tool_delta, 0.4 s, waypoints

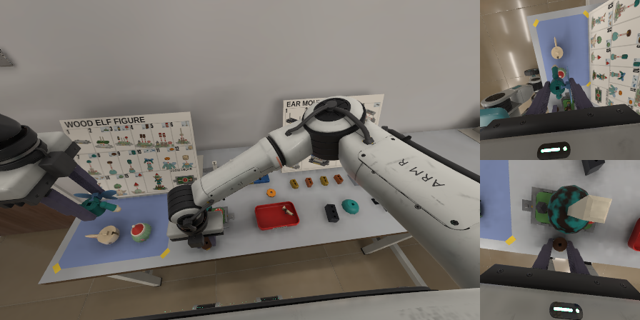R -107 550 145, 1 100 0, 99 0 13, 36. L -346 351 175, 0 100 0, -12 0 99, 48. Base. Head -5 48. Camera 1317, 0 74 67, 100 0 0

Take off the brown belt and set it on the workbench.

R500501502500500500515 L500500500500500500460
